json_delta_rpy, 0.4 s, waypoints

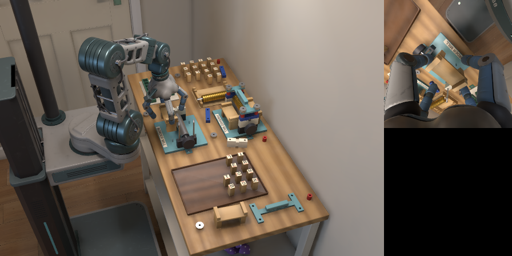R 349 23 138, 10 0 -99, 0 100 0, 96, tips 0 -57 157, 53 0 158, 0 59 157, -52 0 158. Base. Camera 73 -1135 1141, 23 70 -68, 95 -31 0

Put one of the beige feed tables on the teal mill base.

{"arm": {"position": {"x": 2.3, "y": 0.2, "z": -24.1}, "grip": 0.51, "thumb": {"thumb_x": 0.0, "thumb_y": 5.5, "thumb_z": -0.5}, "index": {"index_x": -3.6, "index_y": 0.0, "index_z": -0.6}, "middle": {"middle_x": 0.0, "middle_y": -9.0, "middle_z": -0.5}, "ring": {"ring_x": 3.6, "ring_y": 0.0, "ring_z": -0.6}}}
